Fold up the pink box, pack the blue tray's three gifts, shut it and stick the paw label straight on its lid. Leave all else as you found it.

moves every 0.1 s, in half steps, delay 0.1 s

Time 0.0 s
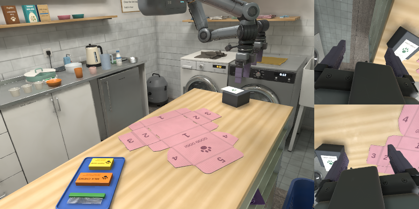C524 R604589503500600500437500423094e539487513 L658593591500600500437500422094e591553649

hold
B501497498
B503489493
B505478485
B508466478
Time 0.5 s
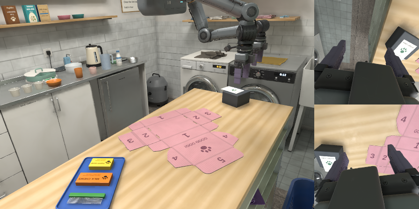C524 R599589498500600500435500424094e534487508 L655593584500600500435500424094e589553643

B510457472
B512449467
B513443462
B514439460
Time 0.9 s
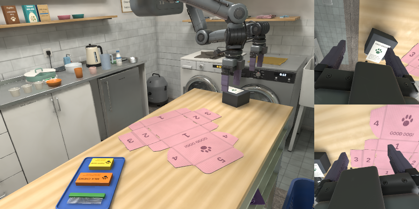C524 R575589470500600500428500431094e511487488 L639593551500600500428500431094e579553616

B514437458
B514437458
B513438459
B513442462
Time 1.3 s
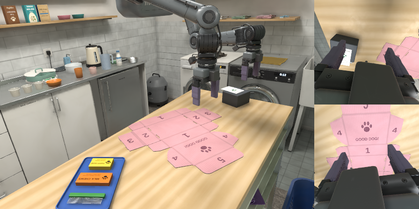C524 R540589439500600500420500441094e479487465 L613593511500600500420500440094e563553584

B512448466
B510456471
B508465476
B506475483
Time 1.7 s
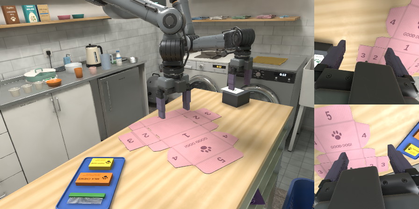C524 R512589420500600500414500448094e454487451 L592593485500600500415500448094e549553562

B504486491
hold
hold
hold
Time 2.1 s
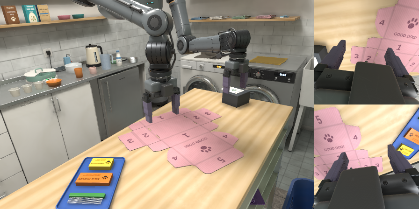C524 R508589417500600500414500449094e449487449 L589593481500600500414500449094e546553558

hold
hold
hold
hold
R502502500
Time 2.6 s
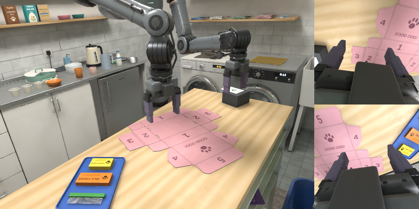C524 R507589417500600500414500450094e450487449 L588593481500600500414500449094e546553558

R509506504500500498500
R521510509499498494500
R532516514499498487500
R541522518499498485500
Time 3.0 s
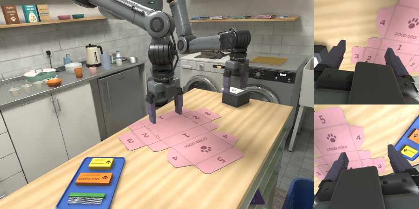C524 R512592419506600500414505449094e449489449 L588593481500600500414500449094e546553558

R552526522500498482500e492534506
R563528527499498477500e492544506
R569528529498500473500e488548507
R577524530499502471500e491548510
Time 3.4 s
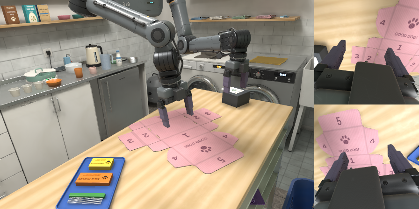C524 R525597424521598499417518448094e448497451 L588593481500600500414500449094e546553558

R582520527497508469500e489552514
R583516523496512464500e484558515
R578510516496516464500e479562520
R573504505496524464500e478566526
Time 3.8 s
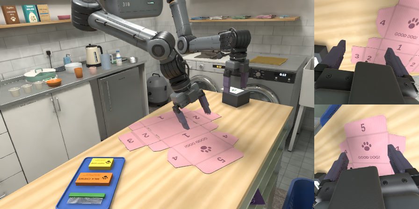C524 R544601429547588493419539456094e446509454 L588593481500600500414500449094e546553558

R563498494497530462500e473568529
R552490488492528463500e470570532
R550468495483516467500e469570536
R552444504474502471500e472566541
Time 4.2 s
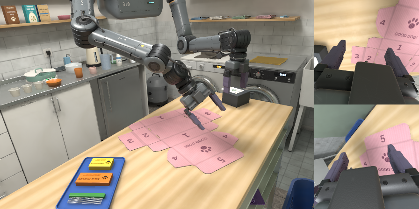C524 R555598428564574479424555465094e441524461 L588593481500600500414500449094e546553558

R543428502466496478500e473560543
R519432496464498486500e471560547
R493466513472502496500e470566557
R473514543482502506500e471570571
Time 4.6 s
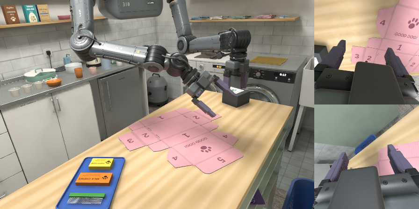C524 R560585429571561464430553451094e435538472 L588593480500600500414500449094e546553558

R463544563491502512500e473566580
R452552565496502516500e472562584
R441554560499502520500e469556587
R429554557501502523500e469548589
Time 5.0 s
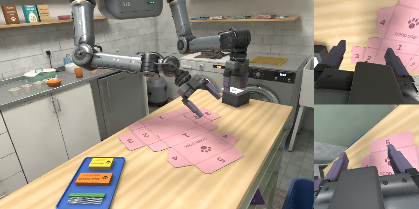C524 R549596442563568461424542450094e429551490 L588593481500600500414500449094e546553558

R421554556503502523500e466540593
R412554553506502526500e466534593
R406552552508502529500e465526590
R399550552510500527500e465518590
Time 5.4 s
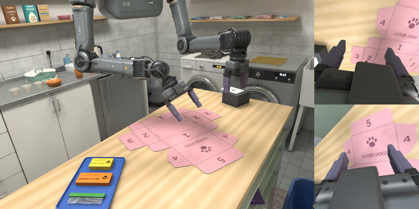C524 R530607454548580463416528453094e421559510 L588593481500600500414500449094e546553558

R395548554512500527500e465512590
R391546555512498527500e465506586
R392542557514498528500e467500581
R392536557514498526500e468494575
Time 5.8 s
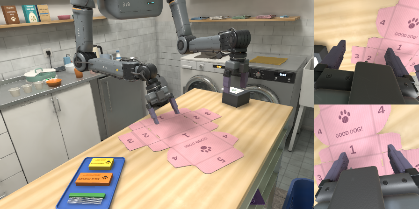C524 R506618466530591472413515454094e413560530 L588593481500600500414500449094e546553558

R397530556515496524500e471490571
R399526554515496522500e472488565
R405520554516496520500e474486558
R414516552516496518500e478486550
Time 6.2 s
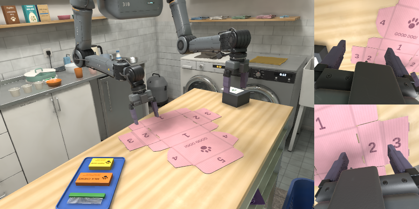C524 R484623479515598484412506453094e407558545 L588593481500600500414500449094e546553558

R421512547514496518500e481484545
R428508543513496515500e483484539
R440506537512498511500
R450504531510498511500
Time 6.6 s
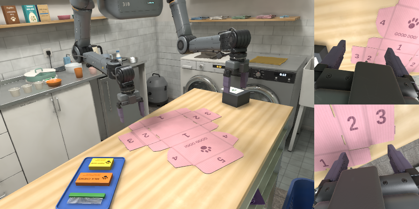C524 R468625488505600495413502451094e403554555 L588593481500600500414500449094e546553558

R461500526508498508500
R474500516507498506500
R483502512
hold
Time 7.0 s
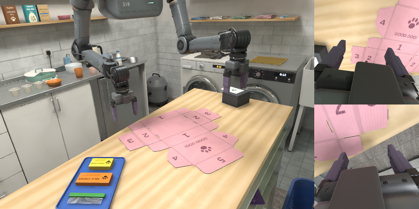C524 R461626493501600500414500449094e401552559 L588593481500600500414500449094e546553558

hold
hold
hold
R500520500500500502460 L489512520500500500460
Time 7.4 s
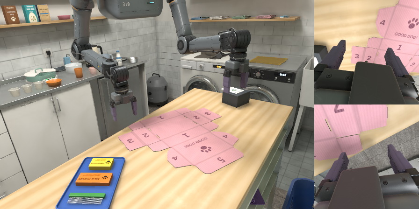C524 R461626493500600500414500449094e401552559 L588593481500600500414500449094e546553558

R500542498500502502460 L476528542500500500460
R498550500502502500460 L461544563500500500460
R500546500 L454552575
R500528502500500500460 L452556581500500500460
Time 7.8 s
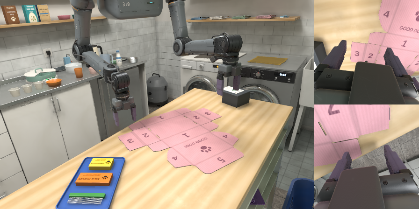C524 R461635493500600501413500450064e404554557 L581601493500600500414500450076e538559571

R500510500498500500460 L450556581500500500460
R500500498498500500460 L450556581500500500460
R500498500500500500461 L450556581500500500460
L450556581501500502467
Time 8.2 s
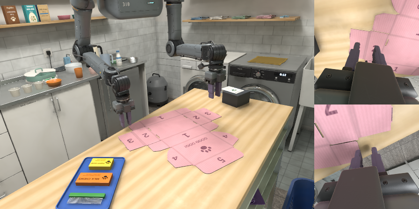C524 R461636493500600500413500450010e404554557 L570614511501600500414500450018e530561591

L450556581
L450556581500500500500
L450556583
L452554583
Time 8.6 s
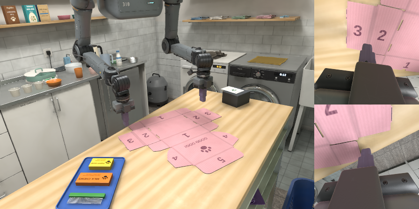C524 R461636493500600500413500450000e404554557 L559626529500600500414500450000e526559611

L453552579
L460544565
L471534547
L484518525
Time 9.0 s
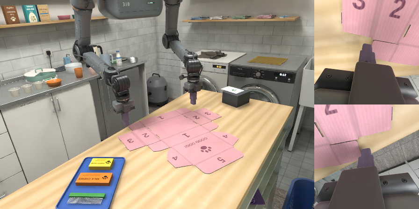C524 R461636493500600500413500450000e404554557 L550636543500600500414500450000e528554626

hold
hold
hold
R501520502500498500500 L500518502
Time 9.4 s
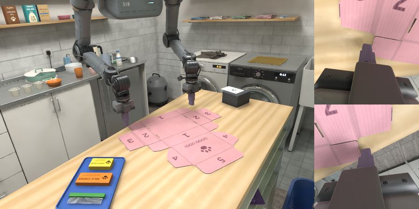C524 R461636493500600500413500450000e404554557 L550636544500600500414500450000e528554627

R501536502 L499536504
R501532502500498500500 L501532504
R501520502 L502520500
R500512500 L498512500
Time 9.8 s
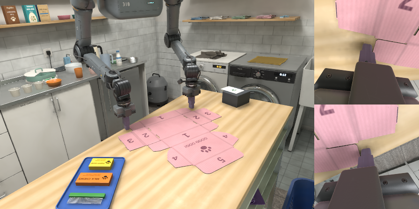C524 R461643493500600500414500449000e405554556 L550643545500600500414500450000e530554626

R500508500 L498508500
R500504500 L500504500
R500502500
hold
hold
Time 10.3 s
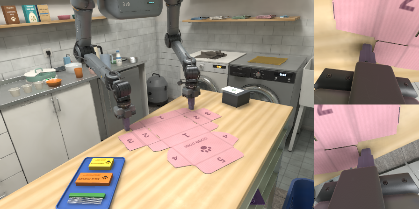C524 R461644493500600500414500449000e405555555 L550644545500600500414500450000e531554626

R500506500 L500504500
R500508500 L500506500
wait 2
R505506503 L497504497
R509504506 L491502494
R513502507 L487502493
R514502509 L489500493
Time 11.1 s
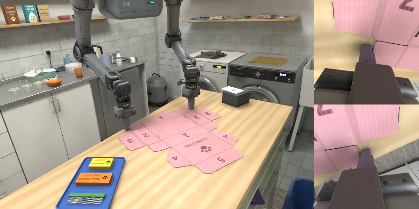C524 R462644493499600500414499449000e405555555 L548644544500600500414500449000e531555626

R511498507 L495496497
R505492503 L496490499
R505482503 L496482499
R505474503 L495476497
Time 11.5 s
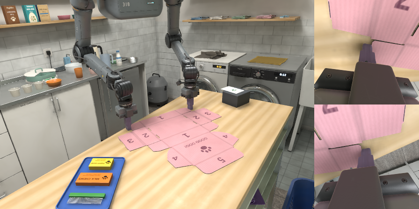C524 R463642494499600500414499449000e404555555 L548642544500600500414501449000e531554626

R509470504 L491472494
R511470507 L489470493
R516468510 L484468490
R514472509 L483472492
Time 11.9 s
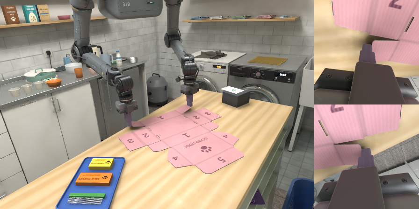C524 R465635495499600500414499449000e402554554 L546635543501600501414501449000e530554627

R497494497 L501494502
R477520486 L523520514
R478542489 L523542514
R491550496 L509550506e520504492
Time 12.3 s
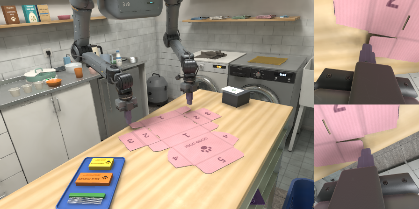C524 R462637494500600500414500449000e404554556 L549637544500600500414500449000e528554627

R504534501 L497534497e522504493
R511510507 L490508491e509502496
R513486507 L485486492e498500501
R511470507 L487472493e495498505
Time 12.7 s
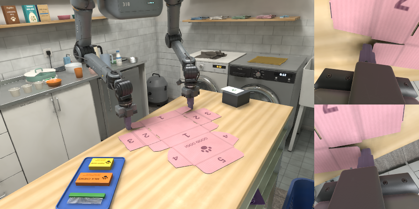C524 R464641494499600500414500449000e404555555 L547641544500600500414500449000e531554626

R518464510 L483466492e493498504
R523464514 L478464489
R531464517 L469464483
R538466521 L460466478
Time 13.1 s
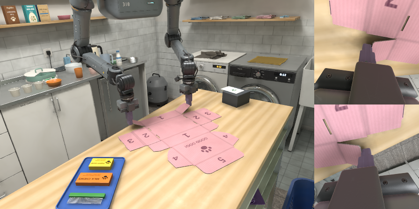C524 R467634496499600500414499449000e401554553 L544635542501600500414501449000e531554627

R552476531 L448476469
R563488537 L439486463
R561498537 L439496463
R556510534 L444510466
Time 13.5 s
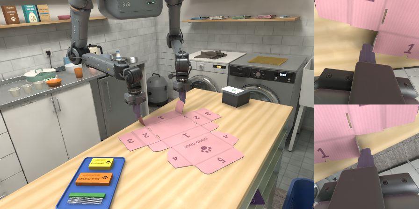C524 R478630503500600500414499449000e401556544 L533630535500600500414500450000e536556622

R548526530 L451526472
R542536524 L458538476
R528542519 L469542483
R520542513 L480540489
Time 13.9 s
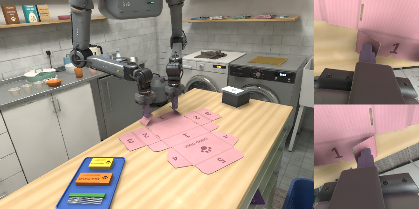C524 R488636509499600500414499449000e408559541 L523636529501600500414501450000e538558614

R510530509 L489530495
R503516503 L496518499
L498506500
hold
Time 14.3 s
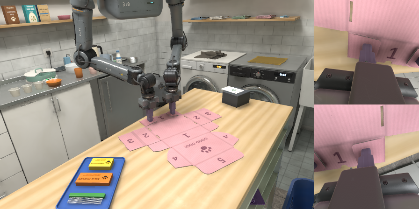C524 R490641510500600500414500449000e410559541 L521641528500600500414500450000e538559613

hold
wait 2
R500498500 L498496500
R500462500 L498462500
R502424500 L498424500
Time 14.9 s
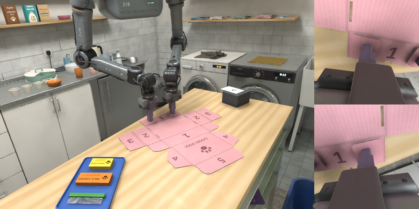C524 R490638510500600500414500449000e409559541 L521638528500600500414500450000e538559613

R501418496 L505416497
R501432488 L512430494
R500454473 L526456487
R498476454 L540478479
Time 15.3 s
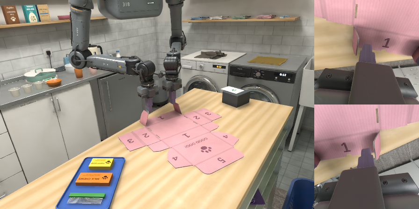C524 R490623507500600500414500449000e406559536 L523623527500600500414500450000e536558616

R496492429 L563494469
R490504411 L582504466
R477512406 L594512475
R461520411 L596518492
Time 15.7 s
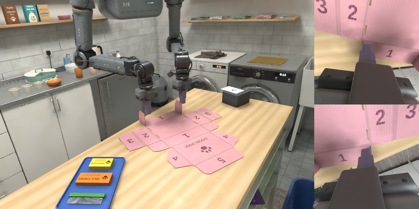C524 R487624487500600500414500449000e413560539 L543624520500600500414500450000e531560610

R446526424 L594526512
R435530434 L591530525
R431532437 L589532531
R428532438 L589532533
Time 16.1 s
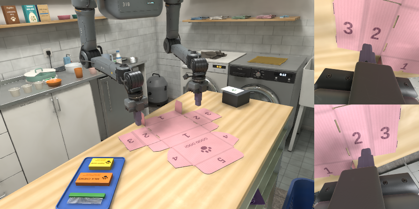C524 R472631472500600501414500449000e418560543 L563631525500600500414500450000e528560607

R428530438 L589530533
R434528441 L583528530
R445524452 L568524524
R461518466 L551518518
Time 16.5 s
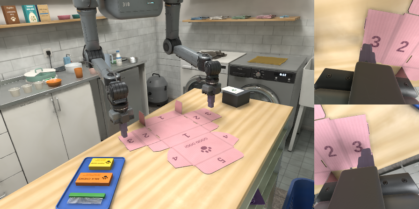C524 R459637461500600500414500449000e422561541 L579637531500600500414500450000e529561603

R477508482 L526510510
hold
R500500500
hold
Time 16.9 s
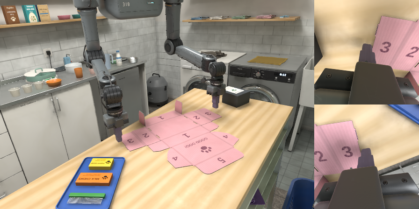C524 R457637459500600500414500449000e423561540 L581637532500600500414500450000e530561603

hold
hold
R502518499 L500518498
R502536499 L501534496
R502532500 L501532496
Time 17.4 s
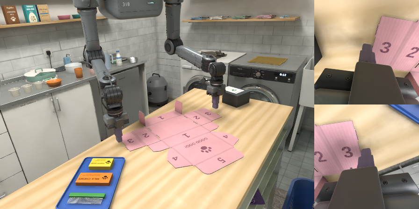C524 R457640459500600500414500449000e423561539 L581640532500600500414500450000e532561602

R502520500 L499522498
R505510503 L493512496
R509504504 L491502494
R511504507 L487502493
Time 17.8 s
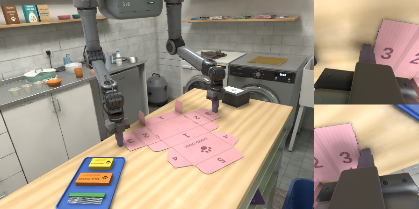C524 R458644460499600500414499449000e423561539 L580644531500600500414500450000e533561602

R513502507 L491502496
R513498507 L494496499
R507492504 L494490499
R503482503 L493482496
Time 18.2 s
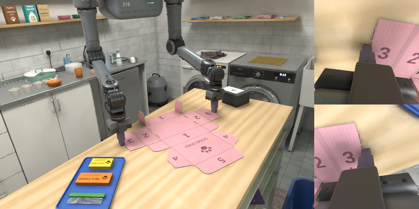C524 R459643460499600500414499449000e423561539 L580643531501600500414501449000e533561603

R507474506 L493474494
R511468507 L489470493
R513468507 L485468492
R516470510 L482468490
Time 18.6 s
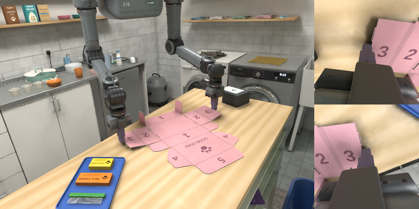C524 R460637461499600499414499449000e422561540 L579638530501600501414501449000e531561603

R520472513 L480472487
R522476513 L480478489
R516480512 L484480490
R498480500 L500478502
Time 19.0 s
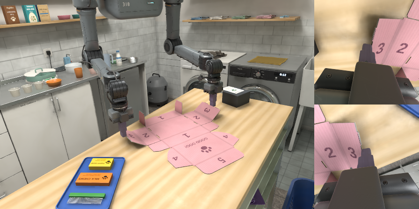C524 R463631462499600500414499449000e420561541 L576632528501600501414501449000e529561603

R480478489 L518476512
R477476486 L523478514
R485482484 L524482504
R519494463 L525494465
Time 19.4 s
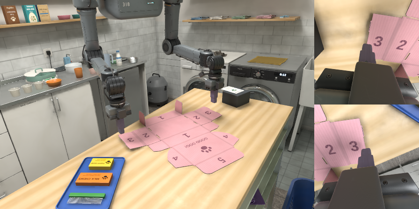C524 R459627460500600500414500449000e421561541 L579627530500600500414500450000e526561601

R555504441 L526504424
R576510429 L526510399
R578518440 L515518403
R578532467 L491530416
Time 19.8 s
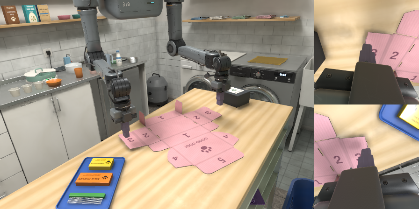C524 R471628448500600500414500449000e430561525 L584628514500600500414500450000e538561587

R579538488 L472538428
R565536505 L465538447
R545528509 L471530465
R523518507 L481516483
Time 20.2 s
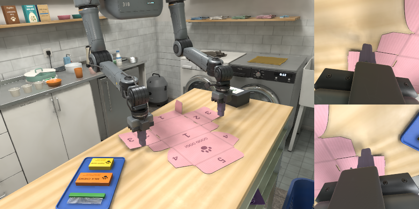C524 R487636446499600500414500449000e437560518 L579636500500600501414500449000e543560579

L493504494
hold
hold
R501518502 L500518500
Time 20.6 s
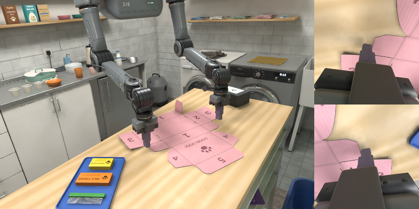C524 R488637446500600500414500449000e438560518 L578637498500600500414500450000e543560578

R503534503 L500536502
R503532503 L500532502
R504520501 L499520498
R506510501 L493510494
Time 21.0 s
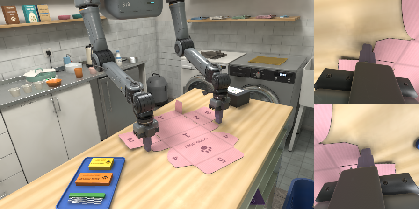C524 R489644447500600500414500449000e440559516 L577644498500600500414500449000e544559577

R507504504 L491504496
R511504507 L489502495
R515504508 L489502495
R511500507 L493498496
